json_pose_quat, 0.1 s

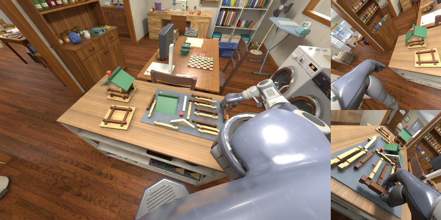R 324 -617 68, 5 5 -100, 69 72 7, 11, tips 15 34 124, 24 60 126, 7 60 126, -10 40 60, -21 39 55. L 465 304 428, 0 0 -100, -100 0 0, 96, tips 15 12 123, 21 -106 124, 4 -106 125, -13 -107 122, -28 -104 102. Base. Head -28 51. Camera 100 -37 647, 55 -30 -78, -47 -88 0
{"right": {"position": [0.324, -0.617, 0.068], "rotation": [0.013, 0.373, 0.927, 0.032], "gripper": 0.011, "thumb": [0.015, 0.034, 0.124], "index": [0.024, 0.060, 0.126], "middle": [0.007, 0.060, 0.126], "ring": [-0.010, 0.040, 0.060], "little": [-0.021, 0.039, 0.055]}, "left": {"position": [0.465, 0.304, 0.428], "rotation": [0.001, 0.707, -0.707, -0.001], "gripper": 0.096, "thumb": [0.015, 0.012, 0.123], "index": [0.021, -0.106, 0.124], "middle": [0.004, -0.106, 0.125], "ring": [-0.013, -0.107, 0.122], "little": [-0.028, -0.104, 0.102]}, "base": [0.000, 0.000, 0.000], "head": [-0.493, 0.895]}

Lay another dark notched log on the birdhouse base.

{"right": {"position": [0.331, -0.603, 0.106], "rotation": [0.012, 0.373, 0.927, 0.033], "gripper": 0.000, "thumb": [0.017, 0.049, 0.119], "index": [0.023, 0.052, 0.123], "middle": [0.006, 0.051, 0.122], "ring": [-0.010, 0.040, 0.058], "little": [-0.021, 0.040, 0.053]}, "left": {"rotation": [0.001, 0.707, -0.707, 0.000]}, "head": [-0.491, 0.893]}
